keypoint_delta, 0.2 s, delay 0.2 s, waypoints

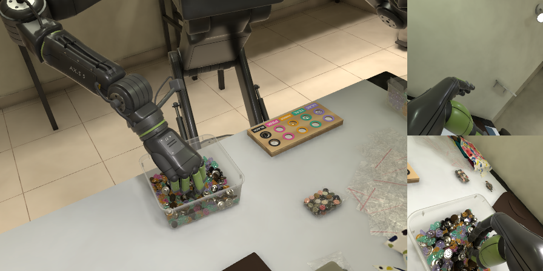R -80 577 555, 0 100 1, 76 0 -66, 8, tips 15 34 124, 24 57 125, 6 57 124, -10 40 61, -21 39 55. L 293 212 619, -79 12 -60, -57 22 79, 96, tips 15 12 123, 21 -106 124, 4 -106 125, -13 -107 122, -28 -104 102. Camera 602, -5 62 78, 100 9 0

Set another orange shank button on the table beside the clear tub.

R499480500504499497493500507t501506498i499496499m500499500r500500498l500500498 L499500499
